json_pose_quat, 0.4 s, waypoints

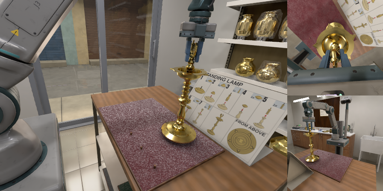R 642 -12 369, 0 0 -100, 83 -56 0, 26. Camera 198 -387 447, 49 77 -40, 85 -52 6
{"arm": {"position": [0.642, -0.012, 0.369], "rotation": [0.002, 0.884, 0.467, -0.001], "gripper": 0.026}}

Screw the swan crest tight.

{"arm": {"position": [0.641, -0.009, 0.368], "rotation": [0.001, 0.997, 0.077, 0.000], "gripper": 0.000}}
